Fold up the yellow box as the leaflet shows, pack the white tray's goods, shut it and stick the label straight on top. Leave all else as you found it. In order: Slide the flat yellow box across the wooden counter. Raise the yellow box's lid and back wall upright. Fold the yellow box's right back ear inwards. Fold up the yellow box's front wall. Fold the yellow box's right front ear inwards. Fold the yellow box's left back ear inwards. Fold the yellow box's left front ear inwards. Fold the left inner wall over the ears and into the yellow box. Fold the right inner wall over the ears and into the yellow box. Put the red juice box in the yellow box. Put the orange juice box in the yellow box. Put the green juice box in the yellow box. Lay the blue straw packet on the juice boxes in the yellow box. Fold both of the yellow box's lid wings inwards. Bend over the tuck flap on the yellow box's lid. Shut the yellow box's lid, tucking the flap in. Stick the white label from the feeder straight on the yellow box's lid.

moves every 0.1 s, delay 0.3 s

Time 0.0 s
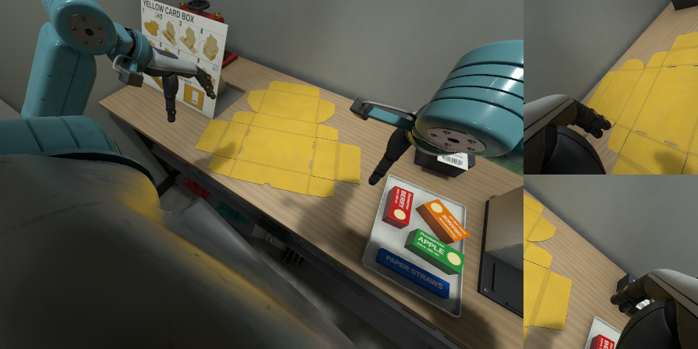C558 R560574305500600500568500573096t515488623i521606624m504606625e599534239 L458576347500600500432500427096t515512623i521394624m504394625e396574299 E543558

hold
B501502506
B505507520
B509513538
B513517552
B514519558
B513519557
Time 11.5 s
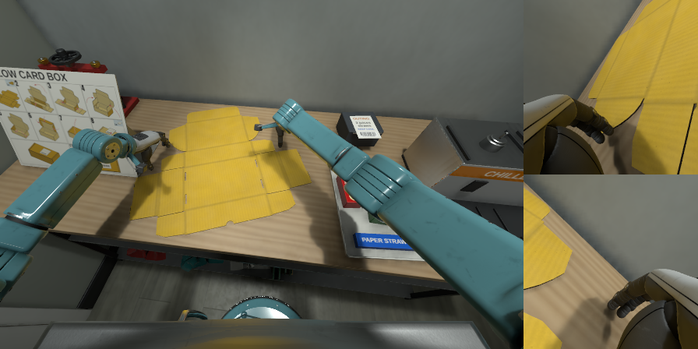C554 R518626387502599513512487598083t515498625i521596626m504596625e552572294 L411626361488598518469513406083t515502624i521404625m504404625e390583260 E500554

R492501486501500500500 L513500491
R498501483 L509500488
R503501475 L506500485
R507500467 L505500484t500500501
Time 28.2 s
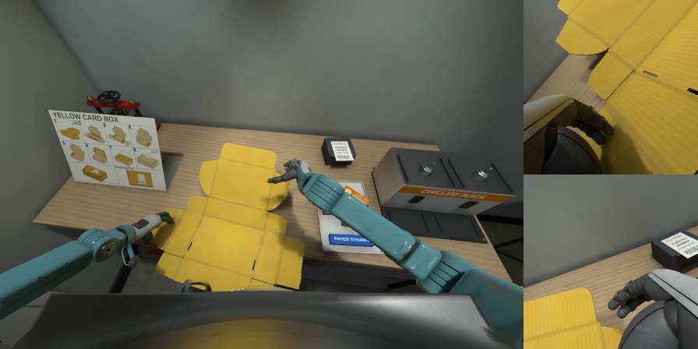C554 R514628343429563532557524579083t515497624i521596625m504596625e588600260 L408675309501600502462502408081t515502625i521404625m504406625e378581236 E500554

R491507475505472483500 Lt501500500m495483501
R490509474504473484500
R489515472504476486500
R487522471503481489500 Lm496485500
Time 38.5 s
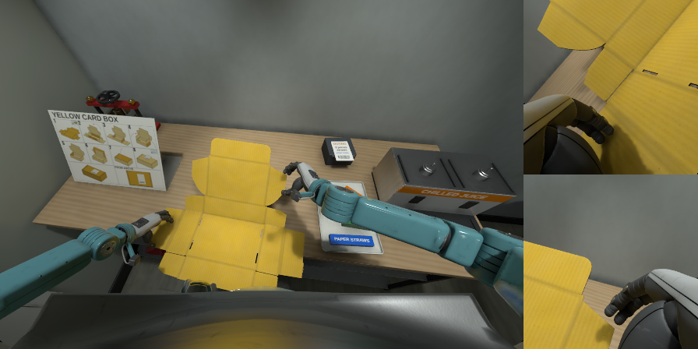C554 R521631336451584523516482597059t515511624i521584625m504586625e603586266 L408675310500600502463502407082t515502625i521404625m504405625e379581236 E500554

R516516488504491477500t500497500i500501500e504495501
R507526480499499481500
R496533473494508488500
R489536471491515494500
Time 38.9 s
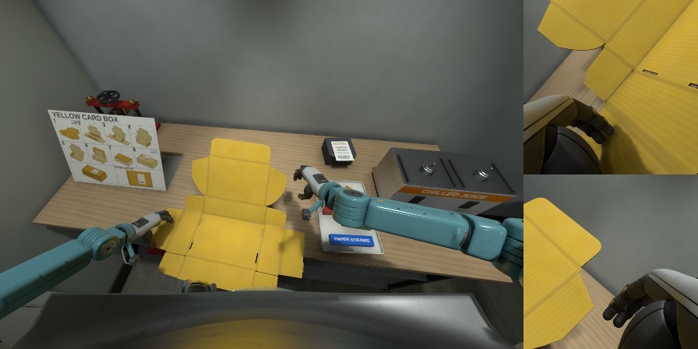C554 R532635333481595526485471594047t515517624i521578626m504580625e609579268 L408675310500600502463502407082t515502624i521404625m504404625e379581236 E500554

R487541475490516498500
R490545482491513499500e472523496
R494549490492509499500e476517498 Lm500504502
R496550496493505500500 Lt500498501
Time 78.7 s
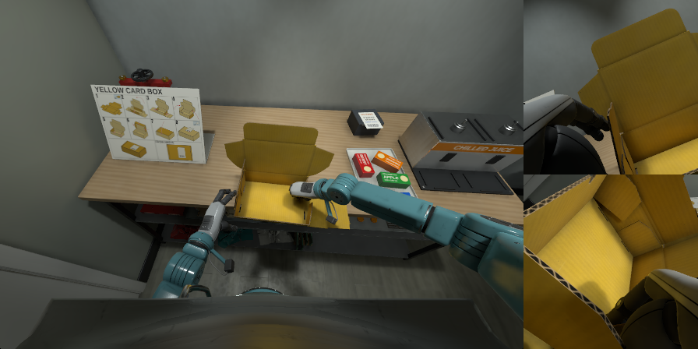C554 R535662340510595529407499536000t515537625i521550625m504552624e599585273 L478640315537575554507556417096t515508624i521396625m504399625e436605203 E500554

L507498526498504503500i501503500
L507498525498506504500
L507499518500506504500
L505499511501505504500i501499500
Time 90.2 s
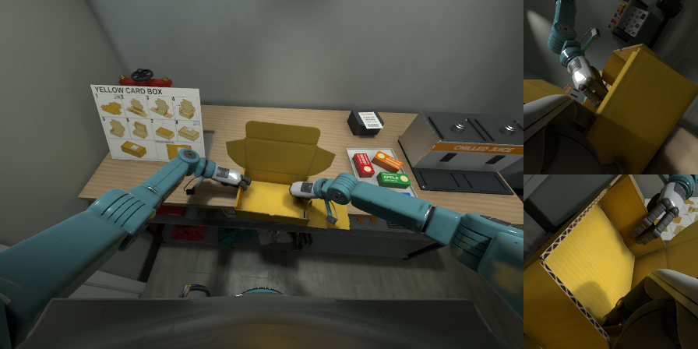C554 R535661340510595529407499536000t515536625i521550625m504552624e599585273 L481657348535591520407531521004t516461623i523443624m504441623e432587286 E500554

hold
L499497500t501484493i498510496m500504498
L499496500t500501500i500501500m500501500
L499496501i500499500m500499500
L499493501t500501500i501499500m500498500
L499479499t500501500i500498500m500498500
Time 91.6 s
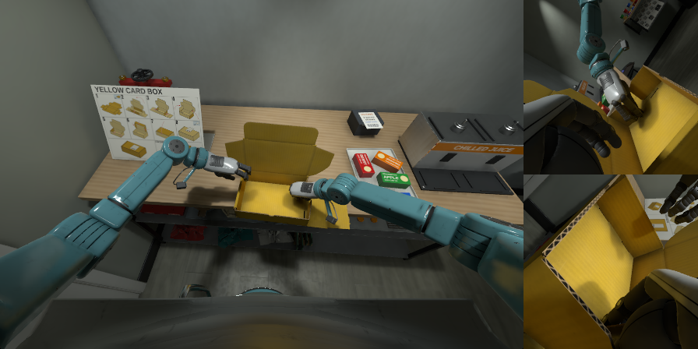C554 R535662340510595529407499536000t515537625i521550625m504552624e599585273 L480636344533592523405532508041t516480624i523425626m504423625e413592274 E500554

L502502486495468497500i499499500e510522459
L502502486495468497500e526525456
L501503487494468498500e539525454
L500504487494468498500e550522454
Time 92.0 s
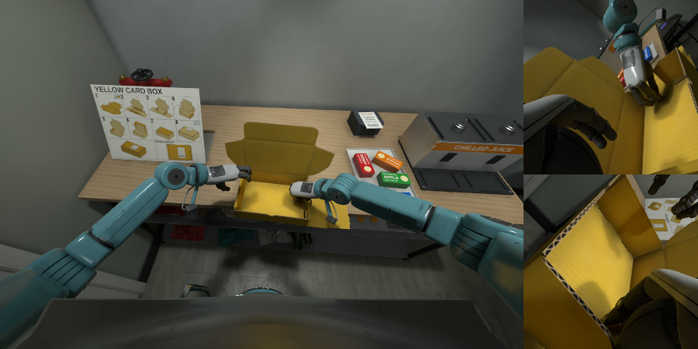C554 R535661340510595529407499536000t515537625i521550625m504552624e599585273 L480636338523593528413533463064t516493625i522414626m504413625e407598258 E500554

L500505487494468499500e550516460
L500505487494468499500e542509469
L500504487494467499500e536504477
L502509488494469499500e532501483
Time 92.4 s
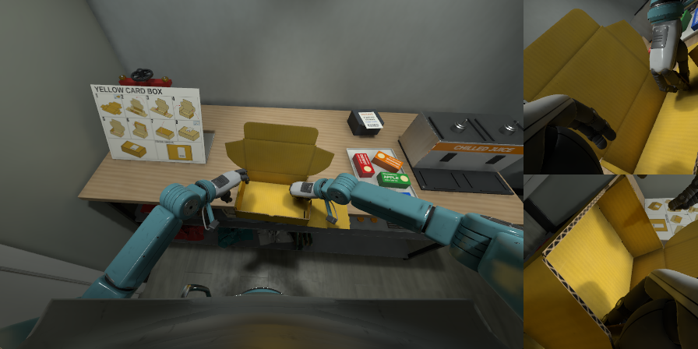C554 R535661340510595529407499536000t515537625i521550625m504552624e599585273 L480637332514595529441532426065t516493625i521413626m504413625e422608239 E500554

L504514490495472499500e529500489
L504516497497481499500e518500498
L503512504e504500507
L502508510e496500513
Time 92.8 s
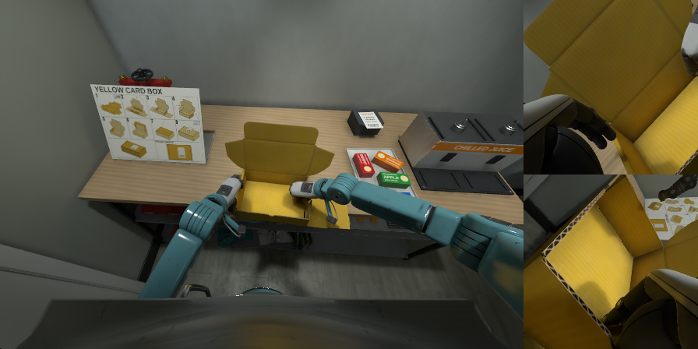C554 R535661340510595529407499536000t515537625i521550625m504552624e599585273 L479639326503597525482525405065t516493625i521413626m504413625e437611228 E500554

L501505512e495501515
L502504509e494501513
L501506504t500499500e493500508
L500508502e493499506
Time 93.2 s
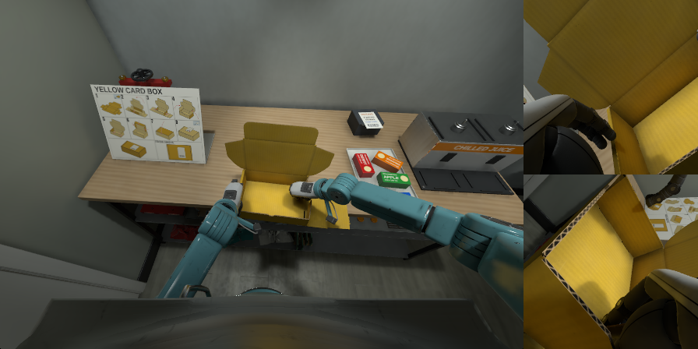C554 R535661340510595529407499536000t515537625i521550625m504552624e599585273 L480644326500597523498523403065t516493625i521413626m504413625e441611230 E500554

L500509501t500498500e493499505
L500508500499500500500t500497500m500501500e495500504
Lt500491500i500504500m500503500
Lt500486500i500508500m500505500
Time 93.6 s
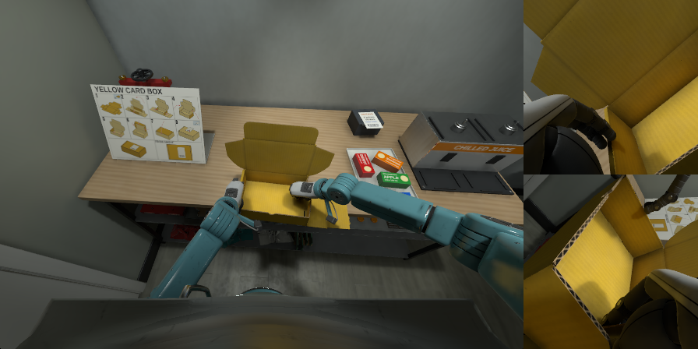C554 R535661340510595529407499536000t515537625i521550625m504552624e599585273 L481646328500597523498523403066t515494624i521413626m504414625e438611234 E500554

hold
Rt501510497 L500505501t500490499i500503499m500506500
R503507499t500505499i500497499 L500491499t500495500i500498500m501505501e490499508
R503504499t500499500i500501500 L500471496498502501500t500497500i500496500e477497518
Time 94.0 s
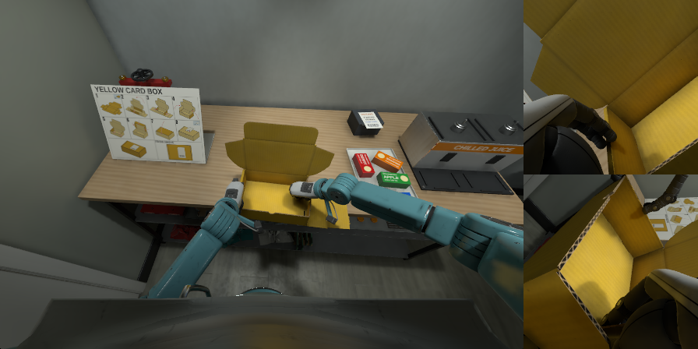C554 R535661340510595530407499536000t515537625i521550625m504552624e599585273 L481647328500597524498524403061t515491625i521417626m504413625e437611234 E500554

R503501499t500499500i500501500m500501500 L506468501497511501500t500501500m500501500e473494530
R503498499t500498500i500502500m500502500 L514483509494522503500t500506500i500495500m500496500e477492538
R502487500t500498500i500502500m500503500 L517496514493526503500e483490539
R500486501t500496500i500504500m500505500 L510500509496516502500
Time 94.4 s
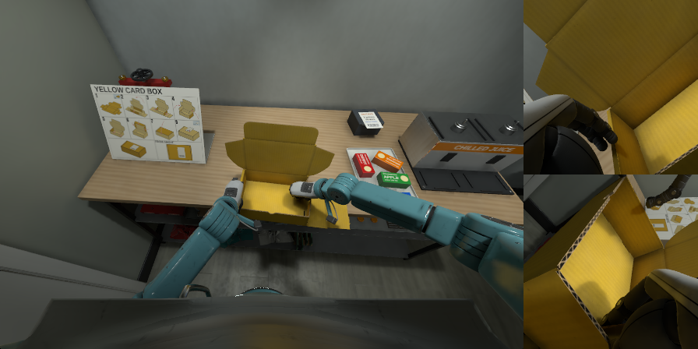C554 R535661340510595529407499536001t515536625i521551625m504552624e599585273 L481641327500597523497523403055t515487625i521418626m504417625e432610237 E500554

Rt500492500i500512500m500511501 Lt500501500
Rt500488499i500517500m500515501 L500500499
R500499500t500485499i500520500m500517501
Rt500483500i500519500m500518501
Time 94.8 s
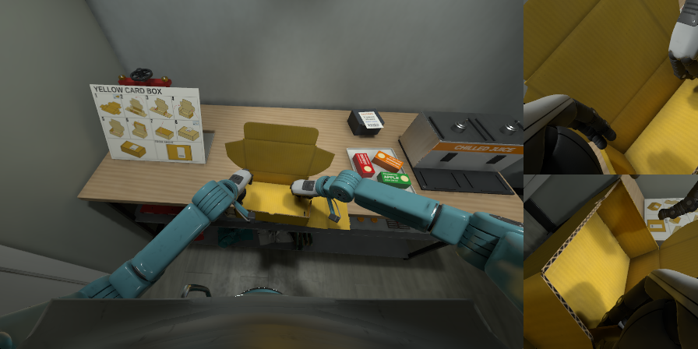C555 R536658339511595529407500536006t515533625i521554625m504555624e601583272 L486637330502599516469515406064t515493625i521414626m504413625e425607250 E500554

Rt500483500i500517500m500517501
Rt500490500m500512500
R500492500 L502501502499503500500
R500476500 L507502506498510501500
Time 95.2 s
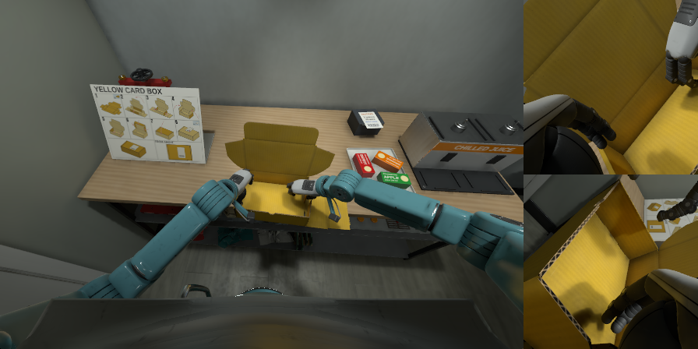C555 R536657339511595529407500536043t515517624i521576626m504575625e601583272 L486637330502599516469515406064t515493625i521413626m504413625e425607251 E500554

R501464501 L510502509497515502500
R501460501 L511502510496517502500
R504464494499504503500 L511503510496518502500
R512475480498513510500 L511503510496518502500
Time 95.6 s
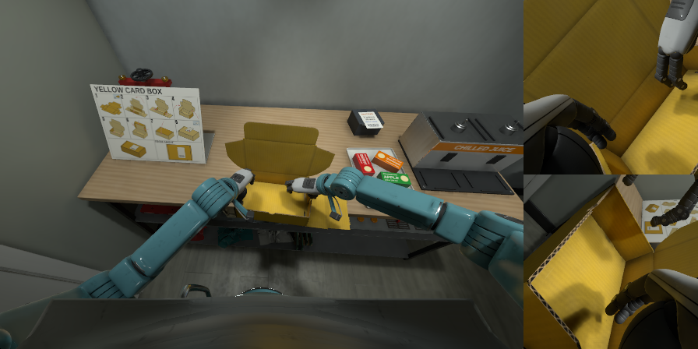C554 R536653339511595529407500536064t515507624i521586625m504586625e603582272 L487638331502599514463514408064t515493625i521413626m504413625e424606253 E500554

R519485468496519516500 L513503511495519502500
R523492463496522518500 L517504513494524502500
R523495462496523518500 L517511515494525502500
R523497462495524519500 L514525514496519502500
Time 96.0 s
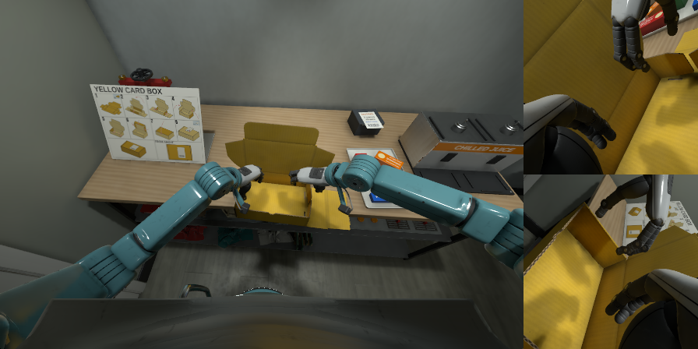C555 R538638335508596527410495543065t515507624i521586625m504587625e611577268 L492639335501600508440507420064t515493625i521413626m504413625e423602264 E500554

R519497468496519515500 L511538509498511501500
R510499483498510508500 L507547504499505500500
L503543502
R500501501 L501529501
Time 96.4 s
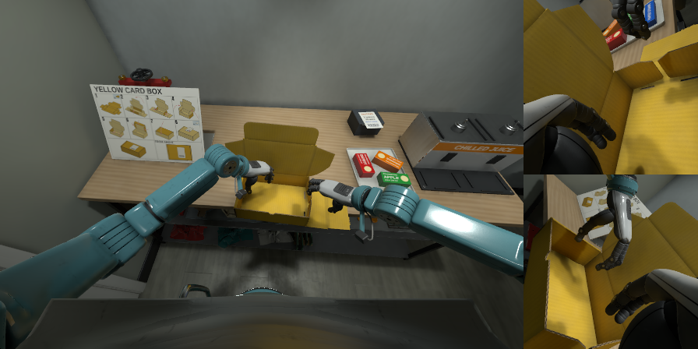C555 R547635319489597521433477571065t515507624i521586625m504587625e622576246 L498645341499600500418499443064t515493625i521413626m504413625e428594277 E500554

L500516500
L500511500
L499510499
L498510499
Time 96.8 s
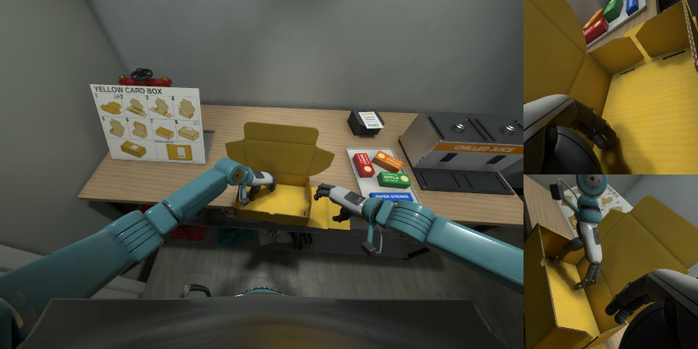C555 R549634315484597521442474577065t515507624i521586625m504587625e624575240 L500661342499600499415499447064t515493625i521413626m504413625e436595278 E500554

R500501501
hold
Li500497500m500497501
Li500496500
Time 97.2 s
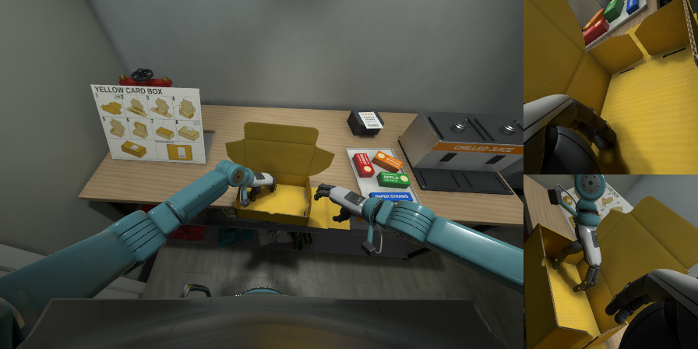C554 R550635315484597521442474577065t515507624i521586625m504587625e624575241 L501662343500600500415500447064t515494624i521415625m504415625e437595278 E500554

Lt501498500
R500502502 Li500495500m499497501
Lm499496501
Lt500497500
Li501494500
Lm499496501
R501501501500501500500 L498510498m499496501
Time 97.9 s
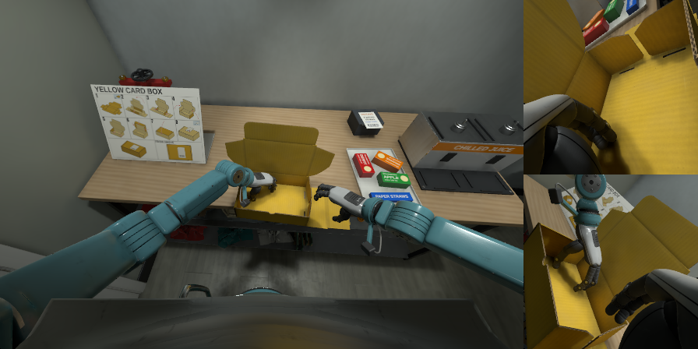C554 R549635316484597521442474577065t515507624i521586625m504587625e623575241 L501662343500600500415500447064t515494624i521415625m504414625e437595278 E500554

R503504496504508502500e496510481 Li500495500
R506506491508517504500e486524457 Lt501497500m499495501
R509510488511523506500e471536437
R514517488514526506500e449542421
R520527488514525505500
R526540491512517503500 Lt501497501m499495502
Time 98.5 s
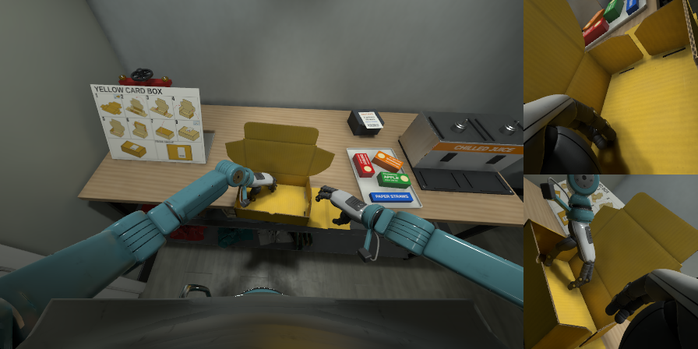C554 R550636314484595528452468582065t515507624i521586625m504587625e621580233 L501662343500600500415500447065t515494624i521413625m504414625e437595278 E500554

R528550495510509502500
R527554498508504501500
R523549500506503501500 Lt501496500i500503500
R514529510504502501500 Li500504500m499493502
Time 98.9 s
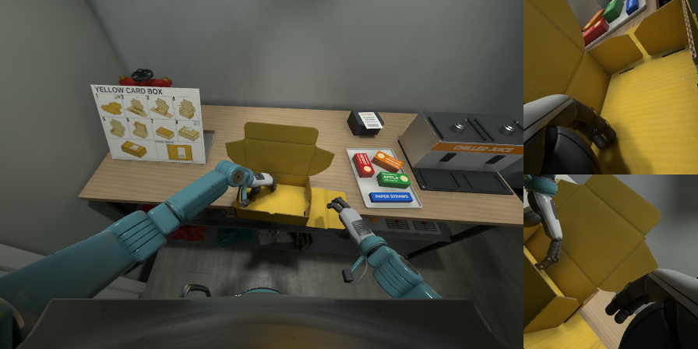C554 R559646310490586550482449584065t515507624i521586625m504587625e596595204 L501662343500600500415501447065t515493624i521411626m504414625e437595279 E500554

R507510521
R504501527 Lt501495500
R503495524 Lm499492502
R502477515
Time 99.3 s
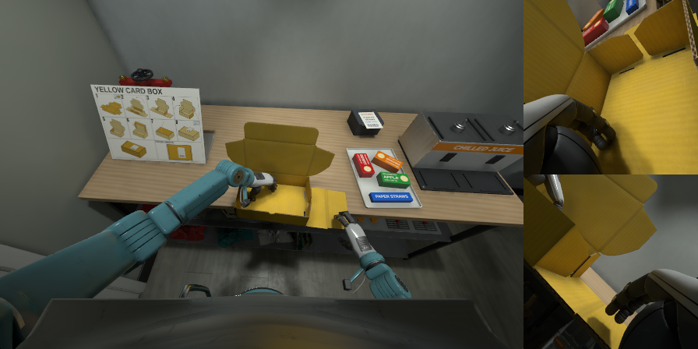C554 R568665311490581558487441580065t515507624i521586625m504587625e576604204 L501662343500600500415500447065t515494624i521412625m504415625e437595279 E500554

R499459507498500500500
R494452503t500501500 Lt501495500
R488452503498501500500 Lm500492501
R481454504498503500500t500502500 Lt501495500
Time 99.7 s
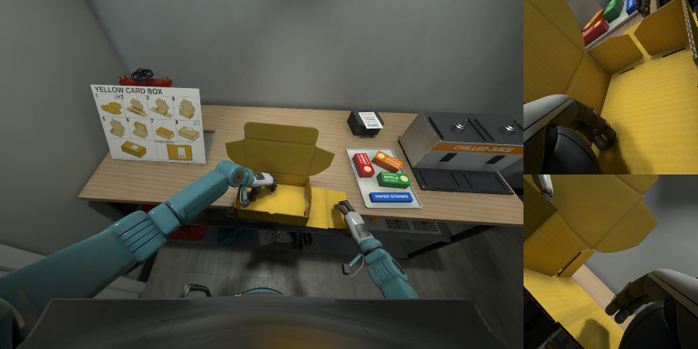C554 R569661320491581558487441580065t515506624i521586625m504587625e581604209 L501662343500600501415501447065t515494624i521413625m504414625e437595278 E500554

R477458505497506503500
R478466506497510514500
R480473506497513525500t501503500
R478481506498515531500
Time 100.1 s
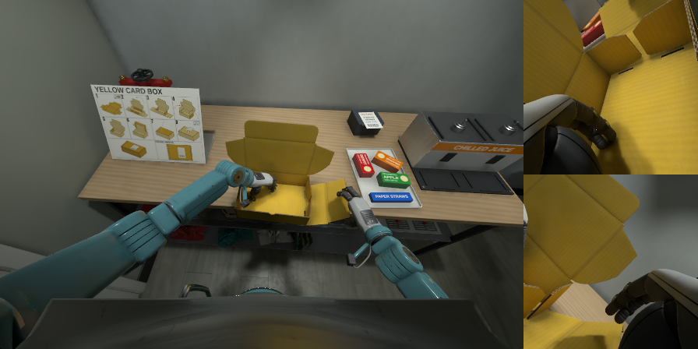C554 R564641321492583556489444582066t515506624i521586625m504587625e596597209 L501662343500600501415500447064t515493624i521413625m504413625e437595278 E500554

R478490505499513529500e461515493
R485504504498507518500e476509498 Li499501500
R492514503497501506500e493504503
R496519502496498501500e501501506
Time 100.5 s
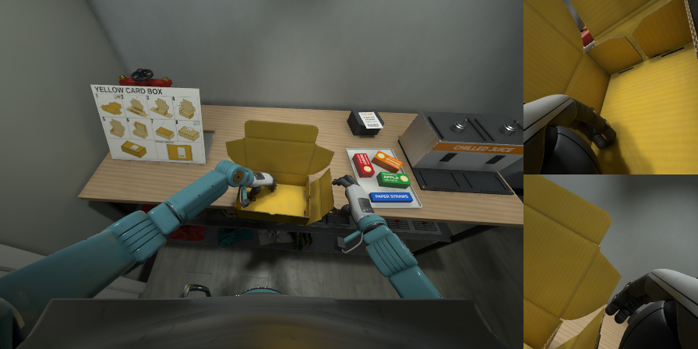C554 R554628322476580555520449583064t514507624i521586625m504587625e588601208 L501662343500600500415500447064t515493624i521413625m504413625e437595278 E500554

R493518502495497500500e506501509 Lt500496501
R483509505493492497500t501499500 Li500502500m500493502
R473501507491485494500
R473498508489479491500t502498501 Lt500497500
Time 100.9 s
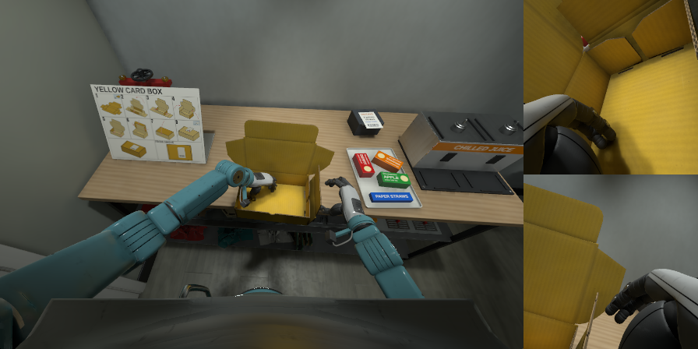C554 R549632323467578553532456584062t515509624i521586625m504587625e583604209 L501662343500600500415500447064t515492624i521413625m504413625e437595278 E500554

R478500507488475488500 Li500499500
R485502507488472486500t505497501 Li500499500
R490505507489471485500t505498500i501500500
R494506508491471485500t500500499
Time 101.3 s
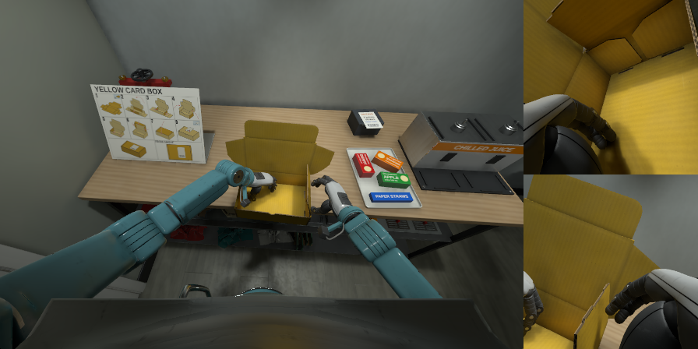C554 R540634325465586537512465593062t512509624i521586625m504587625e594602223 L501662343500600500415500447064t515493625i521414625m504413625e437595278 E500554

R496507508493470485500
R497508508495470485500
R498509508498469486500t499500500i501499500
R498510507499468488500 Lm499492502
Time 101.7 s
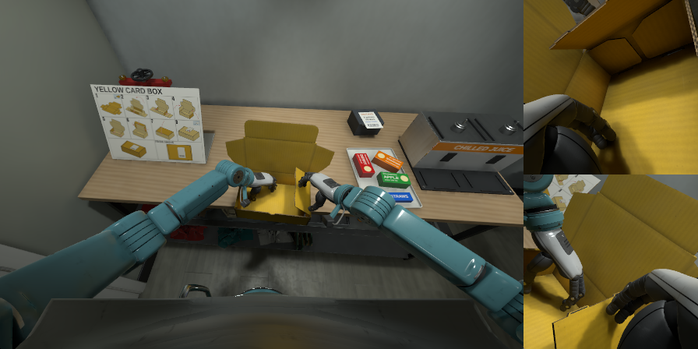C554 R536636326476597510466482592065t517507625i520587625m504587625e608591249 L501662343500600501415500447064t515493625i521414625m504413625e437595278 E500554

R499512507500467490500
R500516506501467495500i501499500
R502519506502468502500
R504523505504474511500 Lt500497499
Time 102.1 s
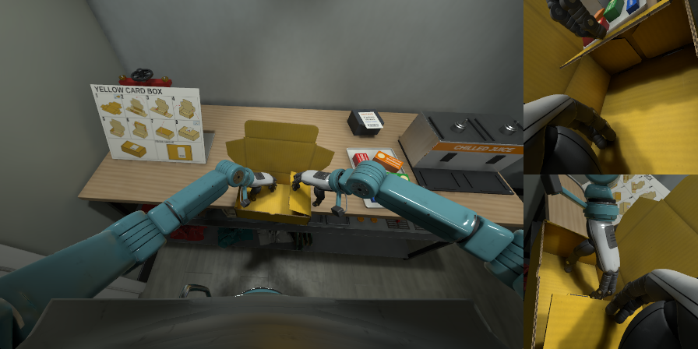C554 R536639329495600500427496568065t515507624i521587625m504587625e609582265 L501662343500600501415500447064t515493625i521414625m504413625e437595278 E500554

R505525504506481519500i499500500
R505519502505489516500
R502509501 Lt500498500
R500503501
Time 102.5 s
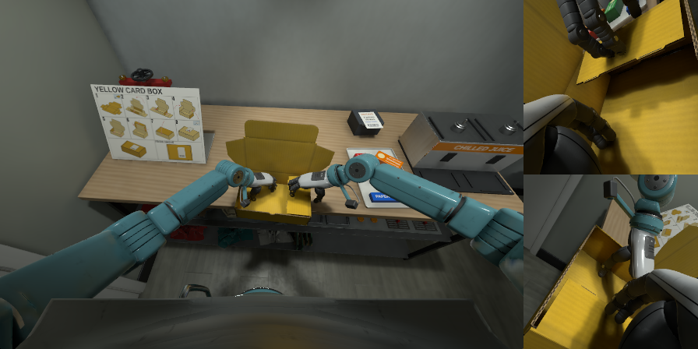C554 R536647331493600502405493530064t515507624i522586625m504586625e605580272 L501662343500600501415501447064t515493624i521414625m504413625e437595278 E500554

R500502501500500500500
Rm500500501 Lt500499501
hold
Rt500502500i500499500 Lm500492501
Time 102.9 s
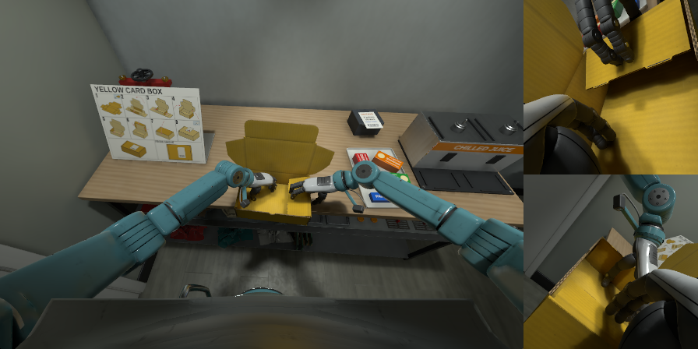C554 R537651332478597505405478520065t515507624i521586625m504587625e603585270 L501662343501600501415501447063t515492624i521414625m504414625e437595278 E500554

R501502506503497499500t500505500i500495500 Lt500500501
R501503513507494499500t500505500
R501505515510495498500t500505500i500499500m500500499
R500508512510498498500t500501500i500499500m500499499 Lt499501500
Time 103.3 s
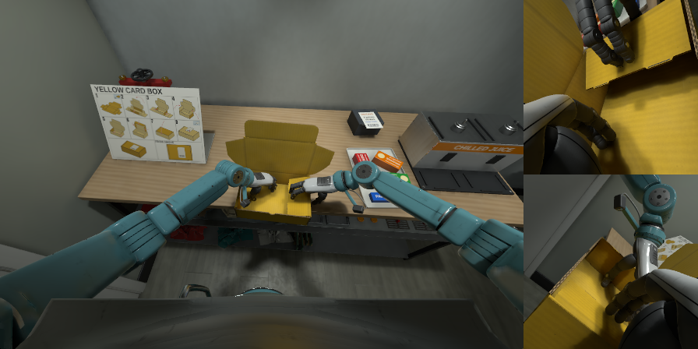C554 R537651332478597506405477520064t515508624i521586625m504587626e603585269 L501662343500600501415501447063t515492624i521414625m504414625e437595278 E500554

R500509508509500498500t500506500i500495500m500498499
R500509507509500498500t500505500 Lt499502499
R501509507508500499500t500505500i499494500m500497500
R503509506506500499500t500505499i499494500m500497500 Lm500491501
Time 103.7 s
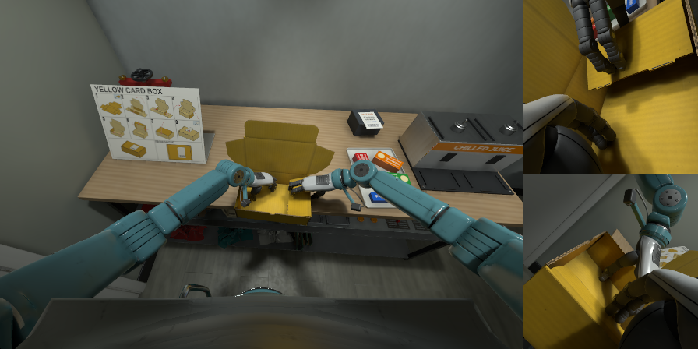C554 R537653337479596518403477511058t516512624i521585625m504587625e600586271 L501662343500600500415500447063t515491625i521414625m504414625e437595279 E500554

R503507504504500499500m500497500 Lt499502500
R501504503t500505500i500495500m500497500
Rt499504500i500494500m500497500
Lt499503500
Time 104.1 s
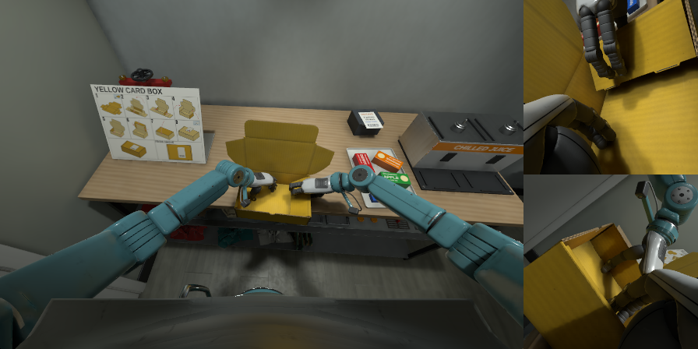C554 R538656339481594527403478508050t516517624i521581625m504583625e599588269 L501662343500600501415501447063t515492624i521414625m504414625e437595278 E500554

Rt499505499i500494499m500498500
Rt499507499i500494499m500498500
R501503503t500508499i500493499m500498500
R503504504t500509499m500497500 Lt499504500
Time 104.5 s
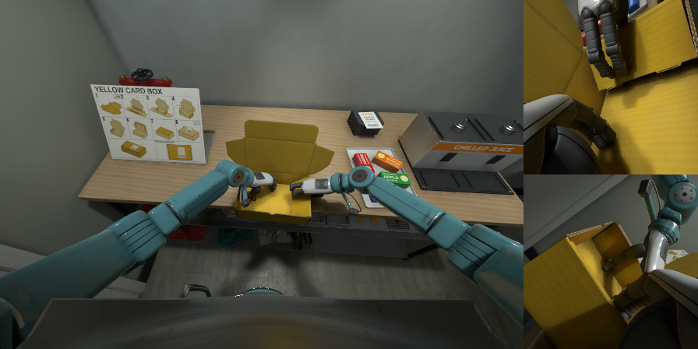C554 R538656340481594528403478508046t516518624i521579626m504580625e599589268 L501662343500600501415500447063t515492624i521414625m504414625e437595278 E500554

R503505504500499500500t500510499i499492499 Lm500492502
R502505504t499510499i499492499m500497500 Li501499500m500493502
R501503503t499510499i499491499m500497500
Rt500511498i500491499m500496499 L497510497498500502500
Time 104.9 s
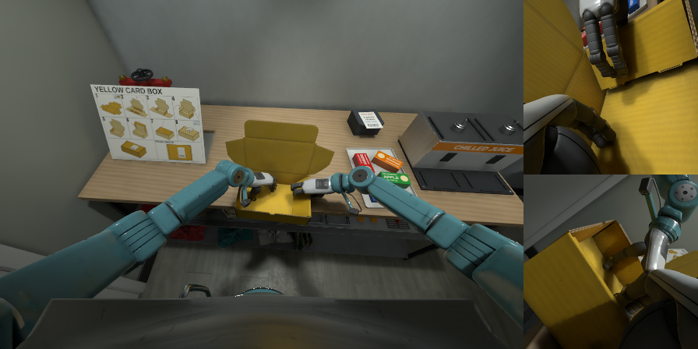C554 R539657340481594528403478508040t516522624i522576625m504577625e598589269 L501662343500600501415500447064t515492624i521414625m504412625e437595278 E500554

Rt500512497i500490498m500496499 Lm500496501
Rt500513497i500491498m500496499 Li499500500m500497501
Rt500514497i499491499m500496500 Lm500498501
R499500502500499502500t500515497i499492499 Lt500500501
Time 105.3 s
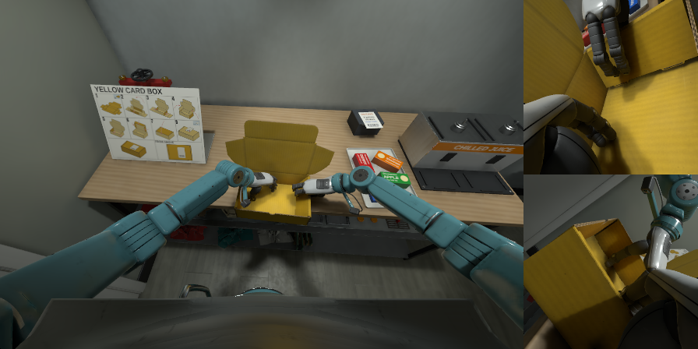C554 R540658340481594528403479507031t516526624i521570625m504573624e598589269 L501662344500600501416501446068t515495624i522413625m504410625e437595278 E500554

R500499502500498505500t500516496i499491498m500497500 Lm501499501
R501499501501498507500t500517495i500490497m500496499 Lt501499500
R502499501501498507500t500518495i500488497m500496499 Lm501500502
R501499501501499505500t500518494i500487496m500496499 Lt500498500m501501502
